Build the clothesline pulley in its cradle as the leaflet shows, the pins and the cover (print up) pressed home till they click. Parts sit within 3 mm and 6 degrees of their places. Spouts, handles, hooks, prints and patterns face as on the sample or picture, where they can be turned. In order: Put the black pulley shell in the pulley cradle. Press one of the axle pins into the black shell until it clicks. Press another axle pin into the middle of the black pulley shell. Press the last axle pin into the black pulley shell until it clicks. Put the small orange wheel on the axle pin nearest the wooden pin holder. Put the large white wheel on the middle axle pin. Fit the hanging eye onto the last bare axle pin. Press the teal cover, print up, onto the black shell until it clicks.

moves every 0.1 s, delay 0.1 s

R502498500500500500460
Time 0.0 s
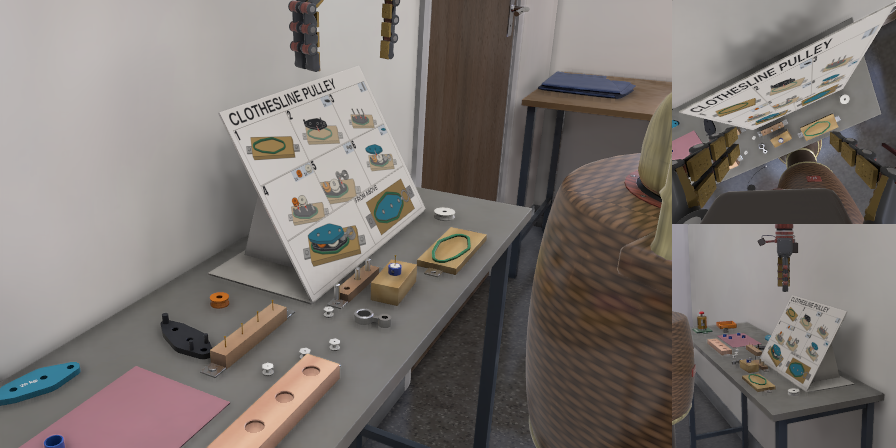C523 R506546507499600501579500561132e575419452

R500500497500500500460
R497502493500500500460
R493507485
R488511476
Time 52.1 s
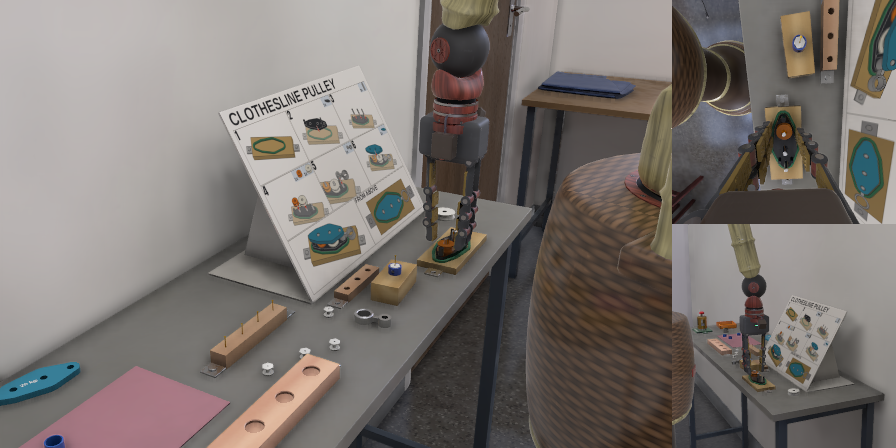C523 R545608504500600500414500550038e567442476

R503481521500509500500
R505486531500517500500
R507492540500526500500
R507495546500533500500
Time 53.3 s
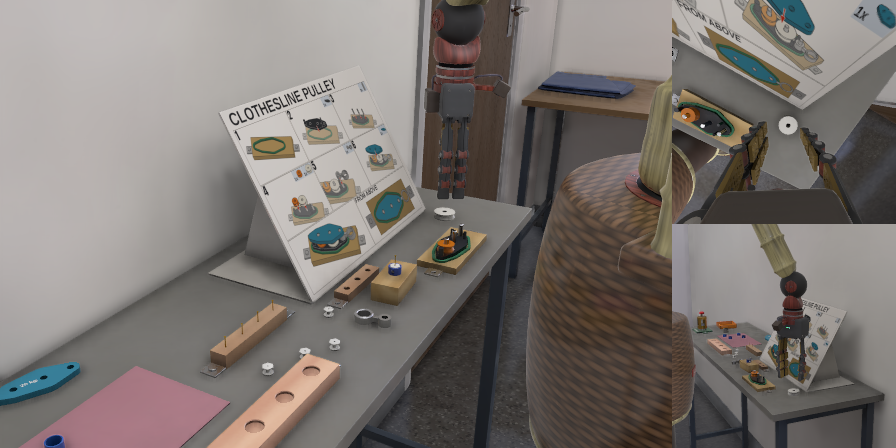C523 R551605548500600499498501600053e575447495

R501513502
R500508500
hold
R500500498
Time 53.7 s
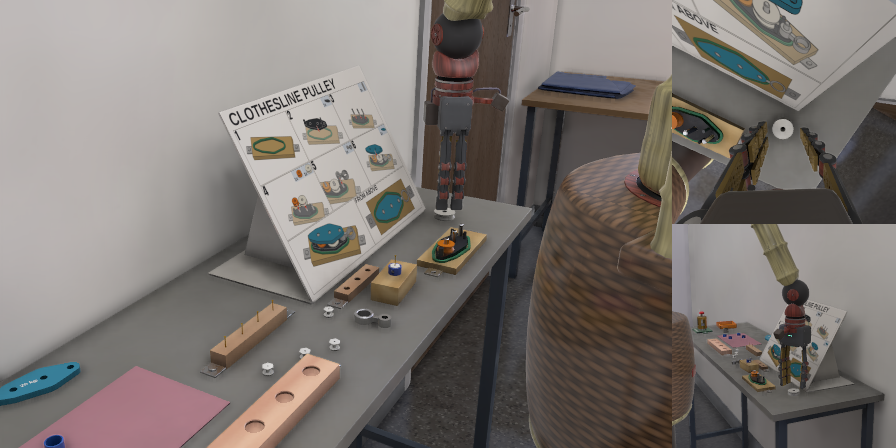C523 R551611549500600500499500600053e574452499

hold
R501499499
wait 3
R500498498
hold
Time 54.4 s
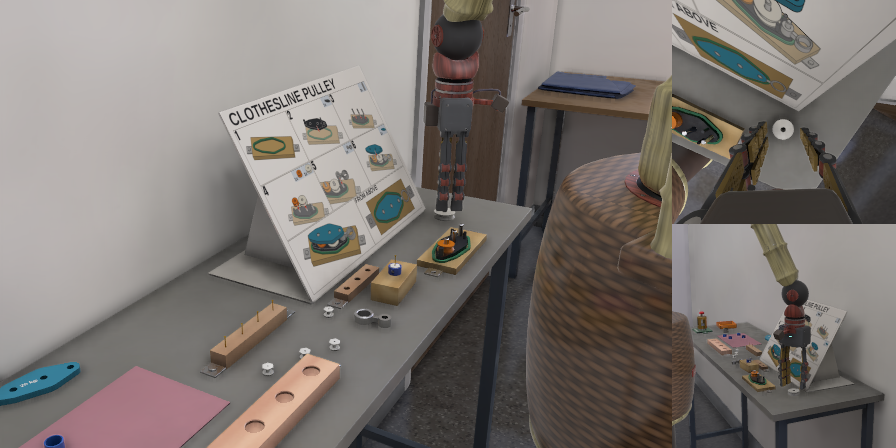C523 R552611549500600500499500600053e574452499

hold
hold
R500501499
R499504499
R498506498
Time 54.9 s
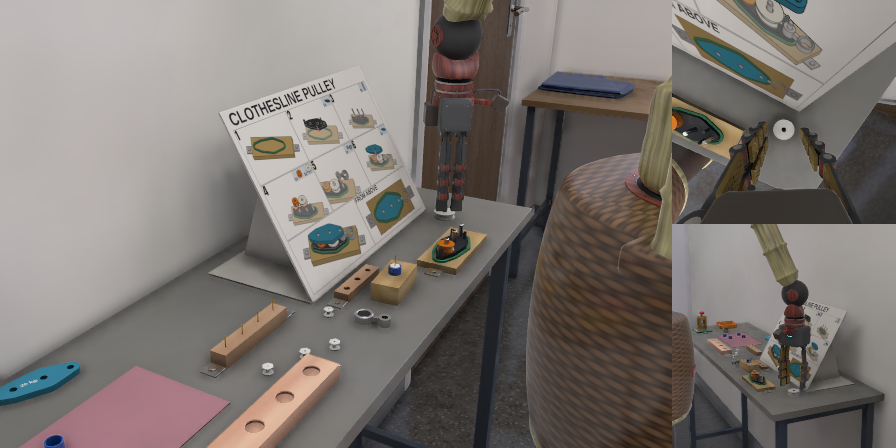C523 R551611549500600500499500600053e573452499

R499507498
R500507499
R500507499
R500505499
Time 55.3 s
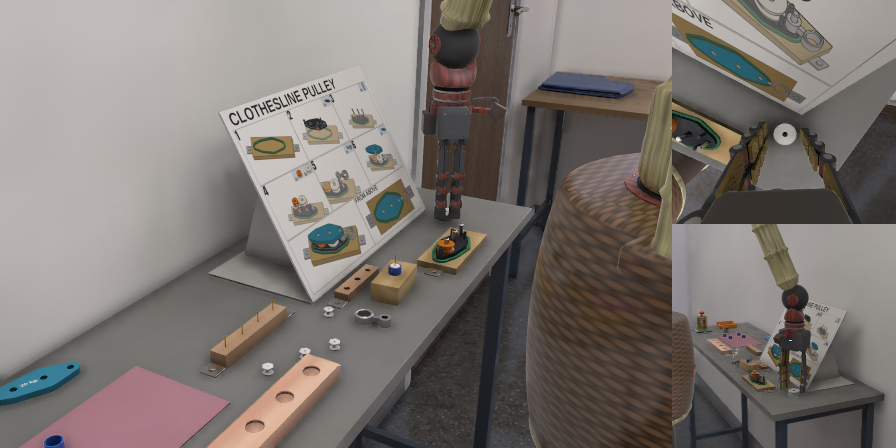C523 R551615549500600500499500600053e572455500

R501504499
R501501500
R501500500
hold
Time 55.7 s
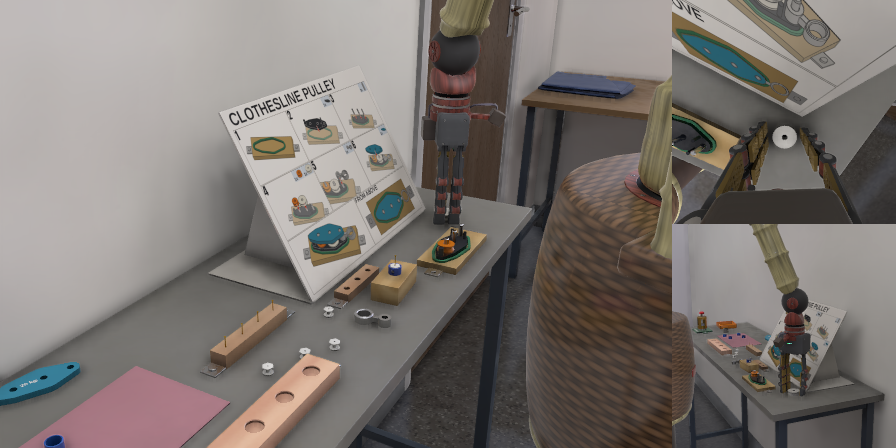C523 R551617549500600500499500600053e572456501

R500500499
hold
hold
R501498499500500500479
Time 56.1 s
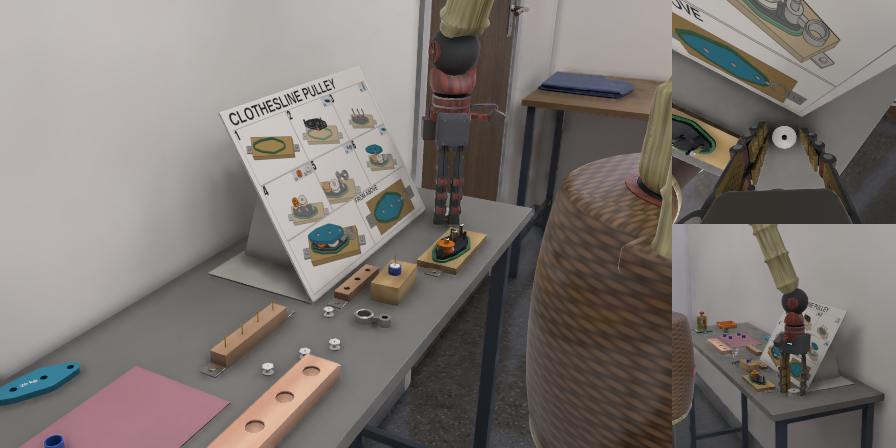C523 R551617549500600500499500600052e572457501

R502496500
R502496500
hold
hold
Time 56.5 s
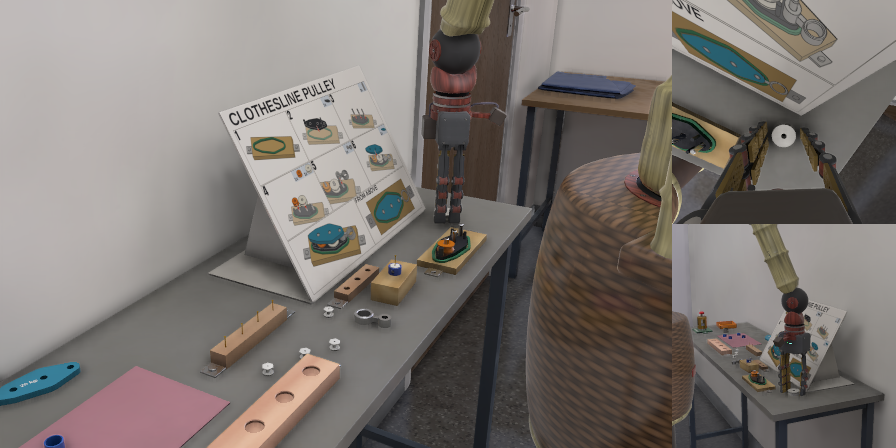C523 R551616549500600500499500600053e572456501

hold
hold
hold
R500493499
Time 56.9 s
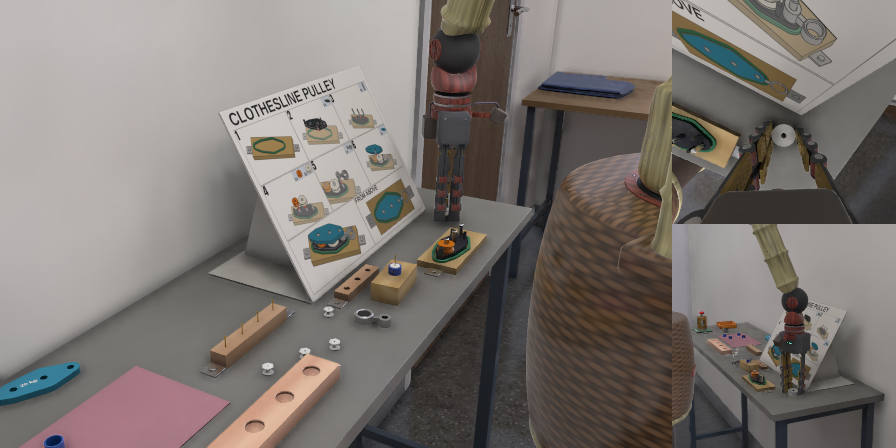C523 R551616549500600500499500600036e572456501

R500486499500500500494
R500477497
R501473493500498500500
R500473486500490500500
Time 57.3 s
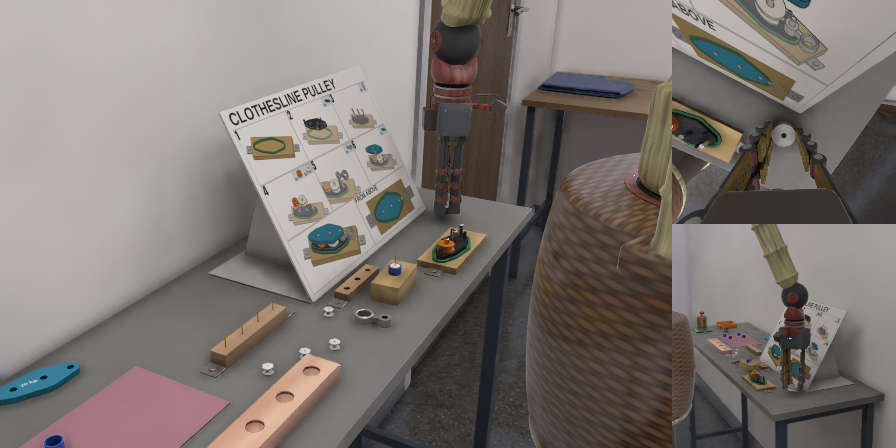C523 R551611549500600500499500600036e573452498

R499477479499481500500
R499482470499473499500
R498487463499467500500
R498493459500464500500
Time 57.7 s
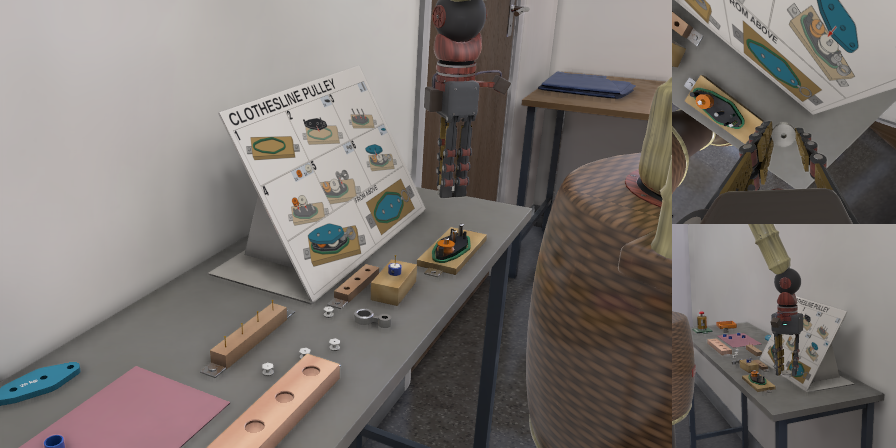C523 R551601540500600500473500596035e574444490

R499496459500464500500
R499499461499467500500
R499500464499470500500
R499502470499477501500
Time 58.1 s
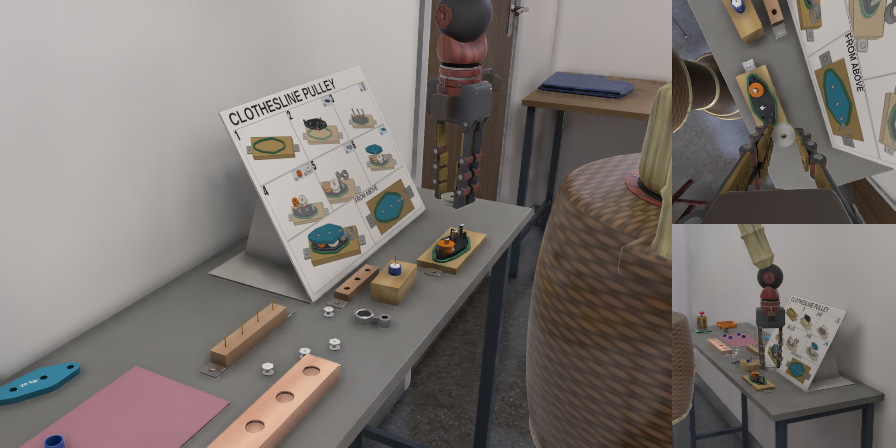C523 R549600523501600501429500570035e574438480

R500503475499485501500
R500505483499492500500
R501507490
R501508496
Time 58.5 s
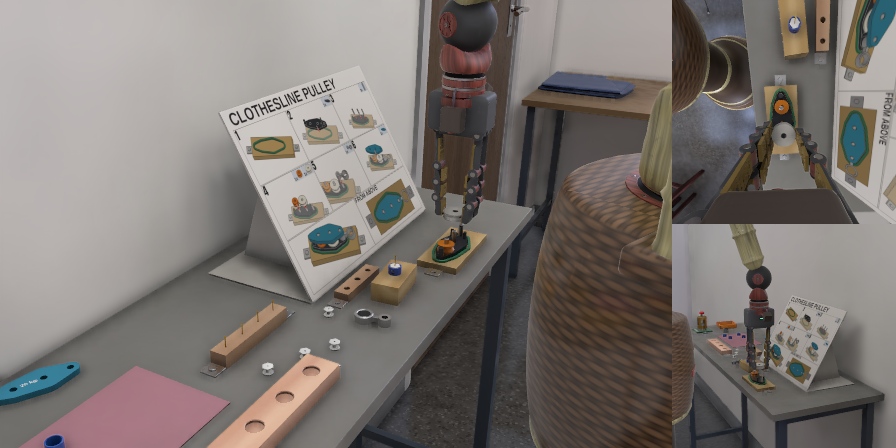C523 R549602512500600500413500550035e572438476

R501507499
R501503500
R501500499
hold
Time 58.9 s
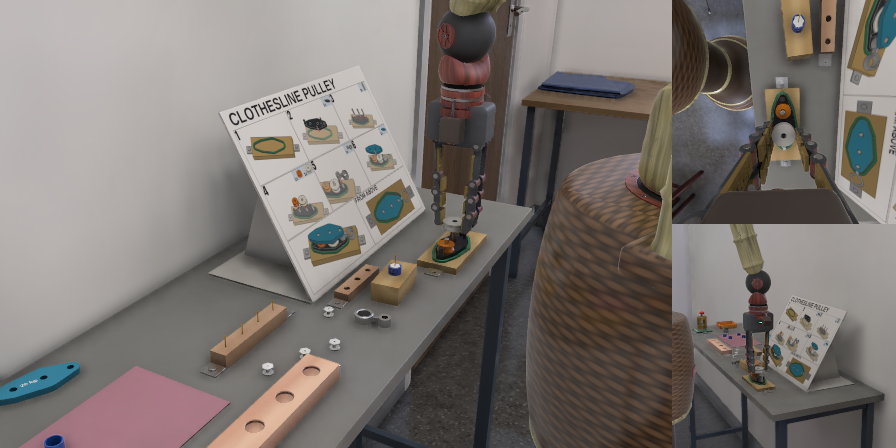C523 R549605511501600500413501549035e571440478

hold
R501500500
R501502500
R501502500
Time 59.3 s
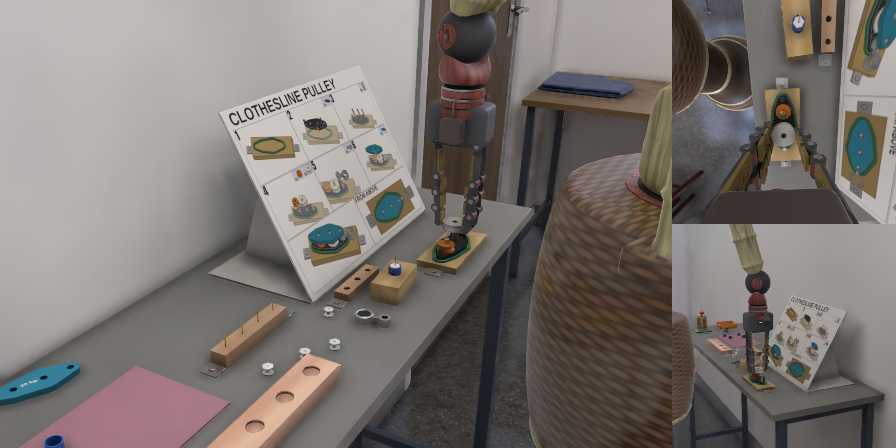C523 R549605511500600500413500549035e571440478

R501502500
R501502499
hold
R501499500
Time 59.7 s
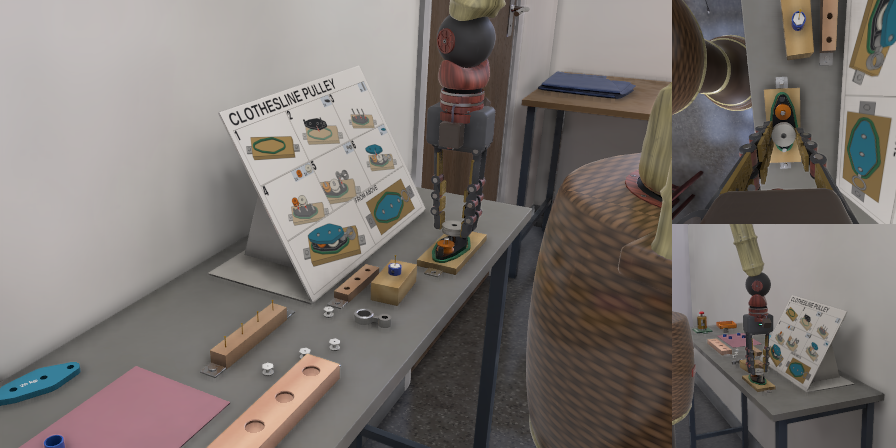C523 R549607511501600500413500549035e570441479

hold
hold
R501502500
R501505500
R501507500
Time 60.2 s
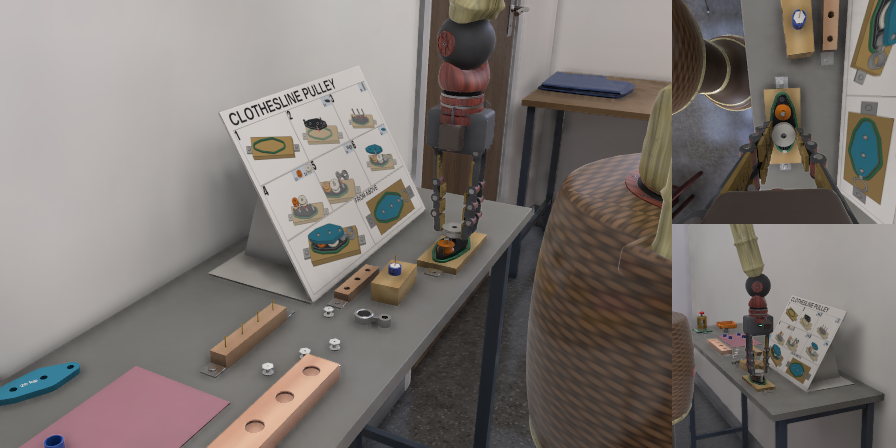C523 R549608511501600500413501549035e570442479

R501506500
R502505500
R502503499500500501500
hold
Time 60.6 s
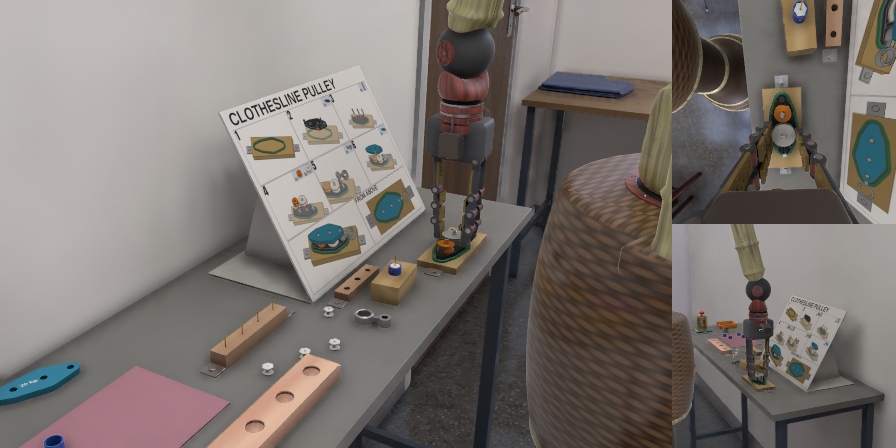C523 R549611511500600500413500549035e569444481

hold
hold
R501498500500500500513
hold
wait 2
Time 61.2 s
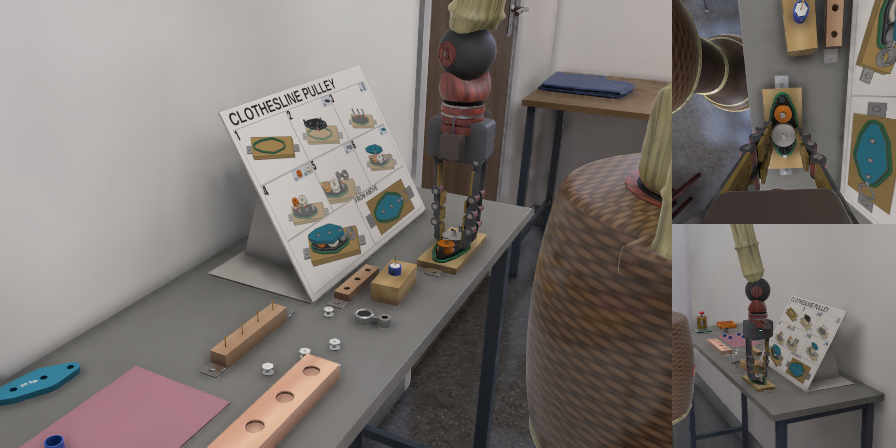C523 R549611511500600500413500549035e569444482

hold
hold
hold
hold
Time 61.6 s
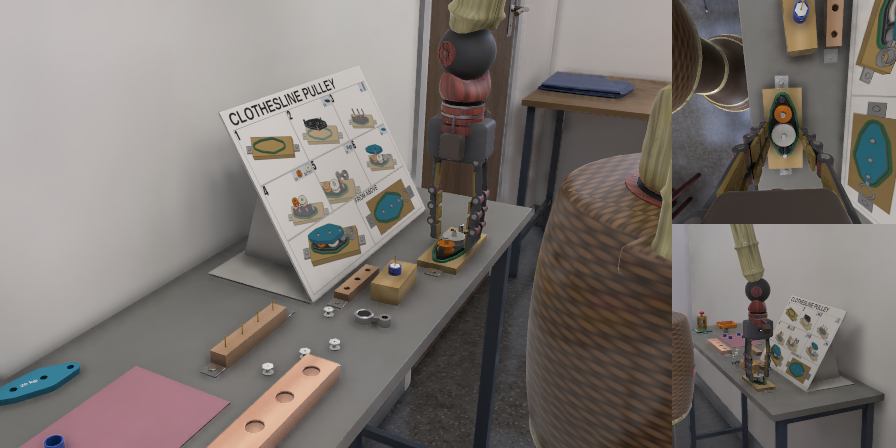C523 R549611511500600500413500549049e569444482

R501493500
R501487499
R501481495
R502478489500501500492
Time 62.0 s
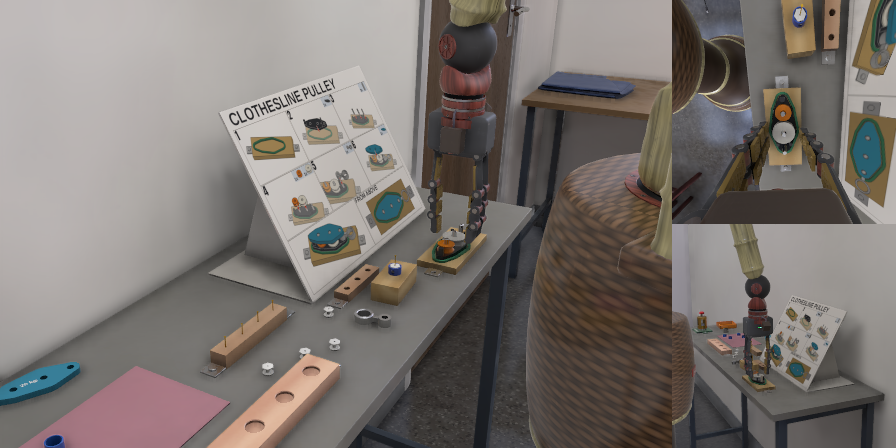C523 R549608511500600500413500550049e570442480

R502480478500505500500
R502485466500510500500
R502491454500520500500
R500495447500529500500
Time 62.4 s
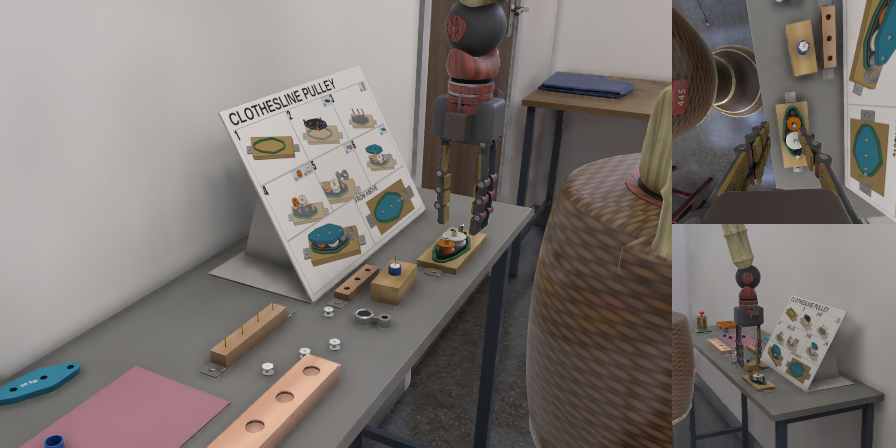C523 R549601499500600501419499559041e572435471

R495497443499534500500
R490498443499535500500
R485499447499533500500e487499473
R480500454499531500500e486501475
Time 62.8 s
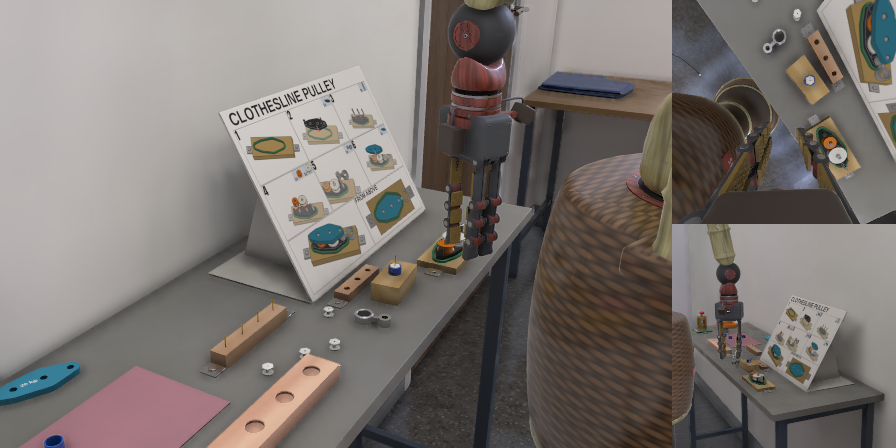C523 R546600475500600501457499590041e570431457

R474499463499529500500e484503480
R469499471499527500500e482502483
R464499479499526501500
R461500484499526501500
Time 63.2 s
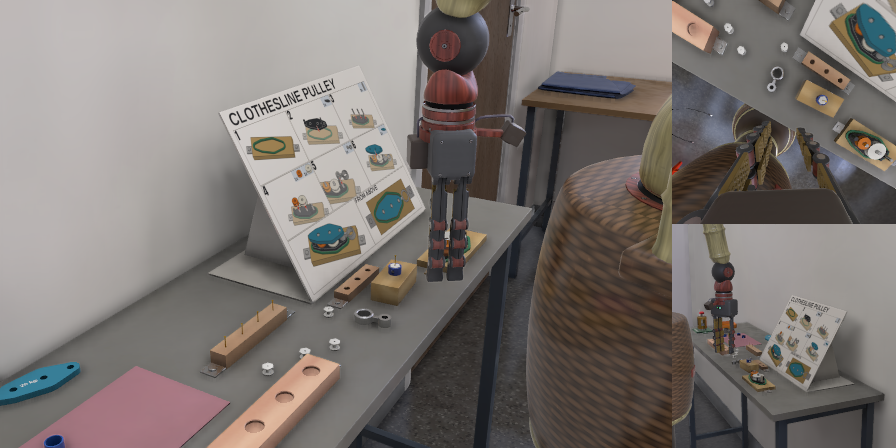C523 R533600460501600501498499600041e564432447

R460502491499524501500
R462505496499521501500
R469509500499515501500
R476511502500509501500
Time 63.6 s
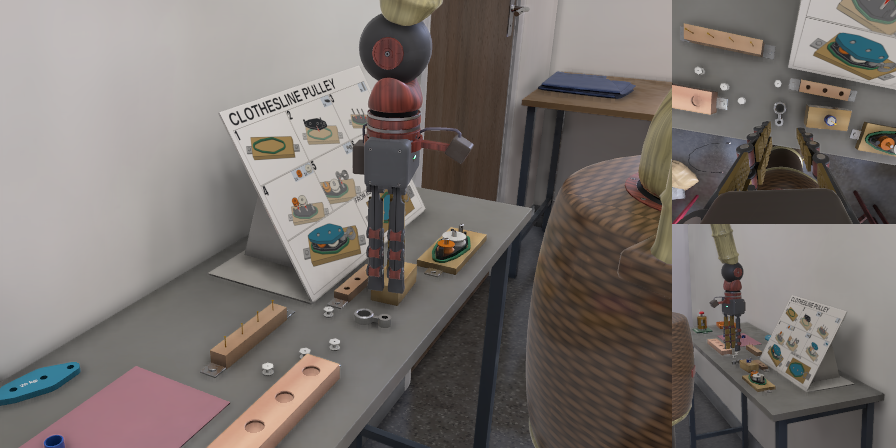C523 R517602457501600500531499595041e554435445

R485514502500505501500
R493516501
R499513500
R500508500
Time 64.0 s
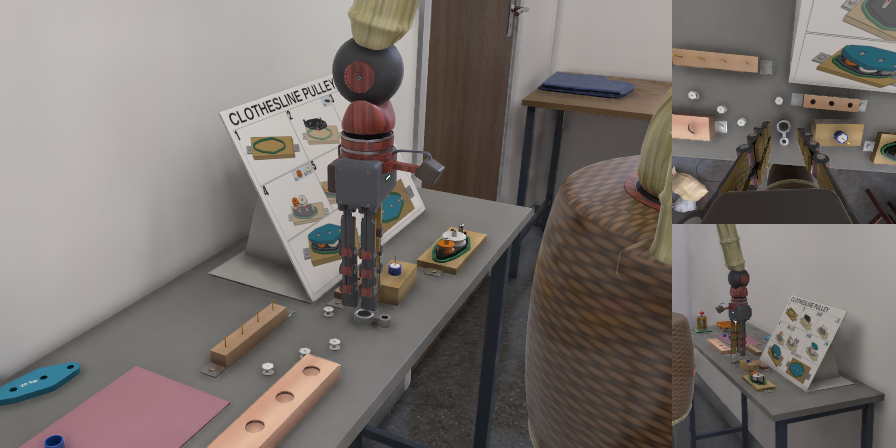C523 R511609457501600500537500593041e546442446

R501503500
hold
hold
hold
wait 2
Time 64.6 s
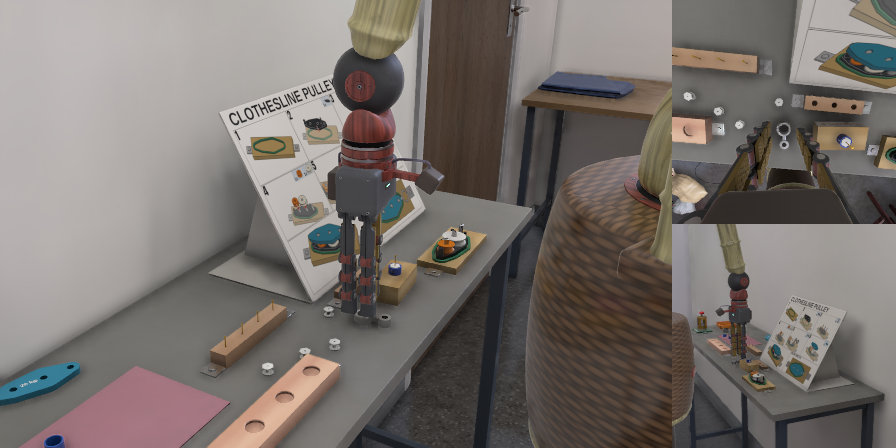C523 R511611457500600500537500593041e544443447

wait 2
R501501501
R500503501
R500505500500501500500
R500506500
R500507500
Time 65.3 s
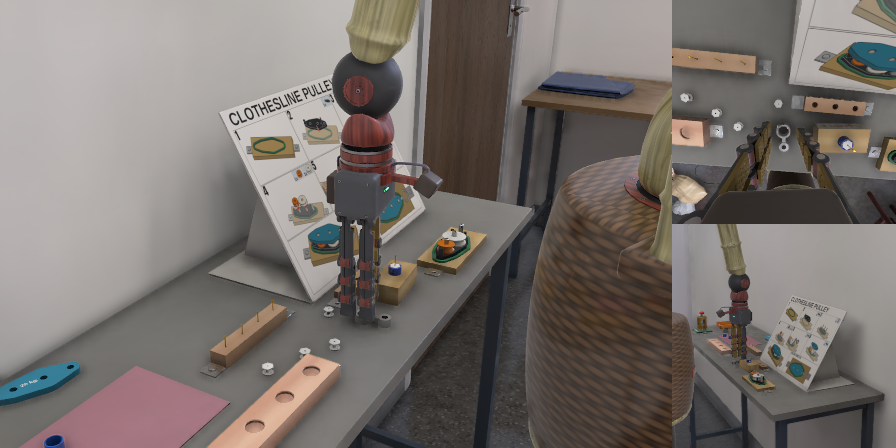C523 R510613458500600500537500593041e543445447

R501506500
R502505500
R501503500
R501501500
